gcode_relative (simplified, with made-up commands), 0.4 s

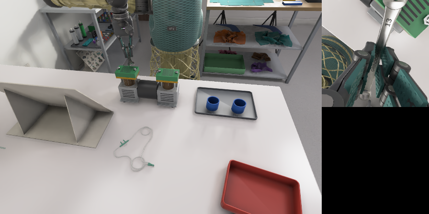R 650 -157 193, 1 0 -100, 36 -93 0, 13. Base. Camera 1397 125 603, -69 -14 -71, -14 99 -5

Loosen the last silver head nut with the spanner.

G91 G1 X-8.0 Y1.8 Z5.1 A0.0 B-0.2 C-27.5 S0.0
